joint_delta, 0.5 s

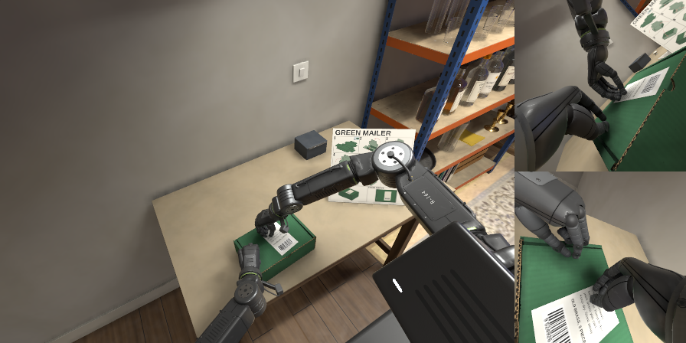R joints 98 21 -122 87 85 -34 27, 556 -21 870, -9 -10 -99, 70 70 -13, 5, tips 13 30 105, 18 48 105, 3 48 105, -11 48 103, -23 50 92. L joints 39 44 -72 116 163 43 -106, 518 52 869, 53 -26 -81, -73 36 -59, 0, tips 13 -34 103, 14 -48 105, 5 -37 63, -8 -34 56, -18 -33 50. Torso joints 712. Base. Camera 73 224 1672, 66 -31 -68, -49 -87 -8

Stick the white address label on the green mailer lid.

R562571485645436483591502t500501499i500502502m501500502r500500500l500500500 L496498499494496498502520t497524504i500500500m500500499r500500500l500500500 B500500500
